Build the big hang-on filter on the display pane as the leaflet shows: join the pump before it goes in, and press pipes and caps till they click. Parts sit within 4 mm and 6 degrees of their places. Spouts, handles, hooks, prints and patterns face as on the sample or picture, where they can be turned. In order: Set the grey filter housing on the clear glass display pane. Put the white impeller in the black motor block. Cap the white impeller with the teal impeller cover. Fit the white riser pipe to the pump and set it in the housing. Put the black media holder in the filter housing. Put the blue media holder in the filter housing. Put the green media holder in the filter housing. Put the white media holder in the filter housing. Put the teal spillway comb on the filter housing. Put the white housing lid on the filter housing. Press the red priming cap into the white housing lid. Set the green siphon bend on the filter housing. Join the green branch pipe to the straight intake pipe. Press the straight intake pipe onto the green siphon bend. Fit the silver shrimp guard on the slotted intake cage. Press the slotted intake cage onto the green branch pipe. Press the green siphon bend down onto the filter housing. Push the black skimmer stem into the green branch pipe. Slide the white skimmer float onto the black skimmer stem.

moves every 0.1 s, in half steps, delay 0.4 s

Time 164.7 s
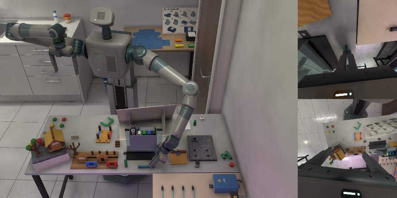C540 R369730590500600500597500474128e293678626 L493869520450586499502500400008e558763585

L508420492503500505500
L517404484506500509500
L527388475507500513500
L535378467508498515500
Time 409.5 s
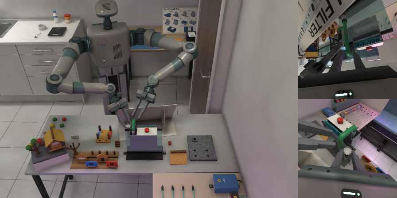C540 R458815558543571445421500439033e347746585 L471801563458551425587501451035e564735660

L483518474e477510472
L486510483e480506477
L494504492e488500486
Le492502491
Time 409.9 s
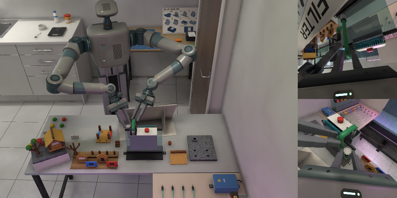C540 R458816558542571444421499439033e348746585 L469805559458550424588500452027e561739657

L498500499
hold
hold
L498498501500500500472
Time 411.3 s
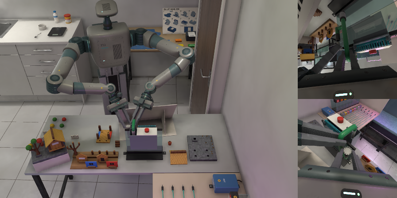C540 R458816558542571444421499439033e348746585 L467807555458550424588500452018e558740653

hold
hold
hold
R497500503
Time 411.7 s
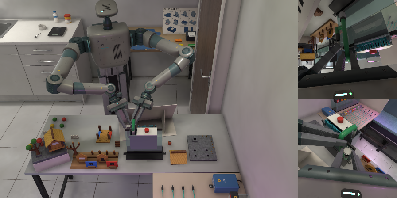C540 R458816558542571444421499439033e348746585 L467807555458551425588501452018e558739652

hold
R498504506
R499508504
R499512504
R498514501
R499514502
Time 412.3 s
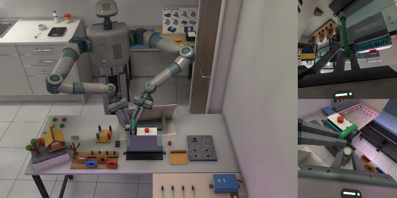C540 R458816558542571444421499439033e347746585 L467807555458551425588501452018e558739652

R499510502
R499506502
hold
hold
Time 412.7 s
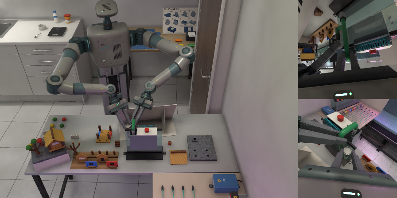C540 R458818558542571444421499439033e348748585 L467807555458551425588501452018e558739652

hold
R499502504
R499504504
R497508503
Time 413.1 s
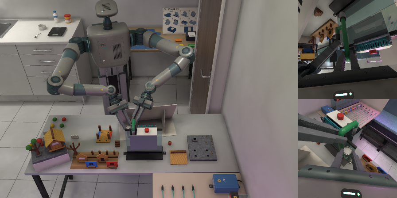C540 R458819558542571444421499439033e348749586 L467807555458551425588501452018e558739652

R498512501
R498512501
R499510502
R499504502
hold
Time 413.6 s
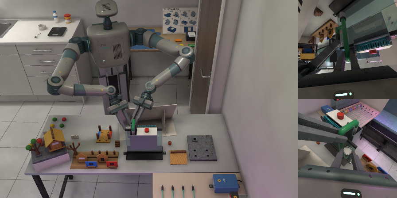C540 R458820558542571444421499439033e348749586 L467807555458551425588501452018e558739652

hold
R499500502500500500517
hold
hold
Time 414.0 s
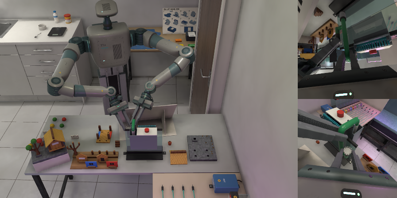C540 R458822558542571444421499439033e348751586 L467807555458551425588501452018e558739652

hold
R496494505
R493490508
R487480515
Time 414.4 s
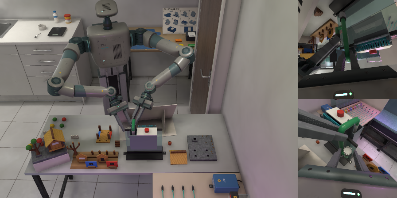C540 R458822558542571444421499439050e348751586 L467807555458551425588501452018e558739652

R481468521 L497496503502500501500
R476454532 L497494503504500499500
R469438541 L497494503506500500500
R463424547
R462412551
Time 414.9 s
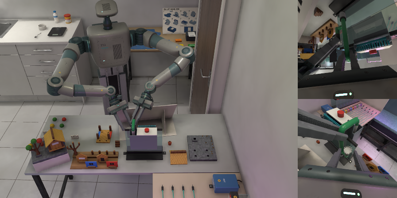C540 R457821560542571444421499439050e347751586 L467807555458551425588501452018e558739652

R462408551 L498498501500500500500
R465412548 L499500504496500501500
R471426539 L499502504494500500500
R477444529 L499502504492500500500
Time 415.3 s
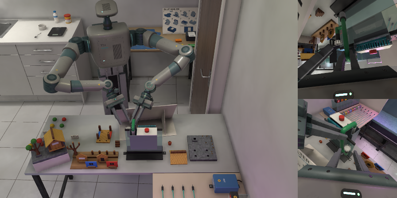C540 R452811566543571444421499439050e343745586 L467806555458554427588503452018e557736652

R485462521 L499502502494500500519
L499500502
R496490507
hold
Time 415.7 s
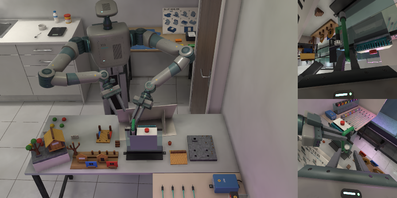C540 R447798573543571444421499439050e338736587 L467807555458552425588502452018e557737652

L501496504
L503494511
L509486519
L514478531
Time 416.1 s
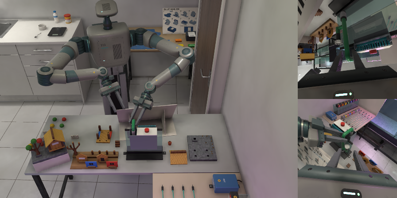C540 R445794574542571444421499439050e337733587 L467807555458550424588501452037e558740653

L521466542
L527454554
L533442562
L537430570
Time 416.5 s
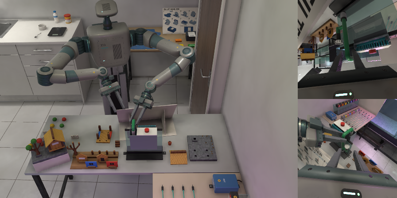C540 R445794574542571444421499439050e337733587 L467806557458550424588501452037e559740654

L536424569
L533426564e533438562
L526438554e524444551
L518452539
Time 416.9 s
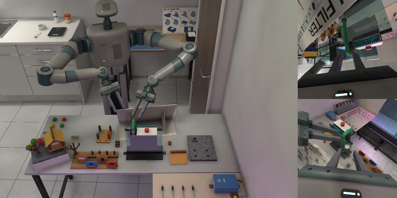C540 R445794574542571444421499439050e337733587 L472799565458550424588501452037e564736660

L511470526
hold
hold
hold
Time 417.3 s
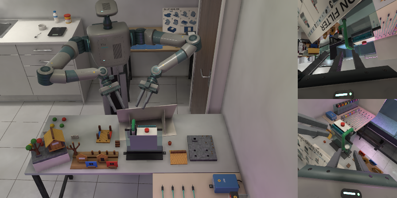C540 R445794575542571444421499439050e337732587 L477788575458550424588501452037e570726671

L497496503
hold
hold
hold
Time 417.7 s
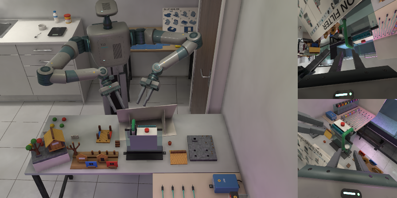C540 R445794574542571444421499439050e337733587 L479785577458550424588501452037e572723675

hold
hold
hold
hold
hold
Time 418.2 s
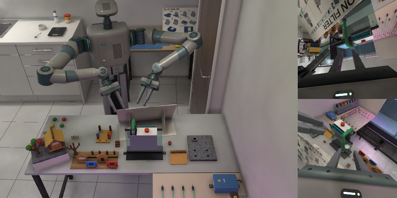C540 R445794575542571444421499439050e337732587 L479785577458550424588501452037e572723675

hold
hold
hold
hold
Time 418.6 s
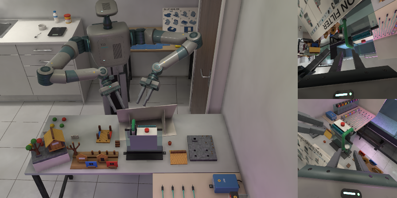C540 R445794575542571444421499439050e337732587 L479785577458550424588501452037e572723675

done
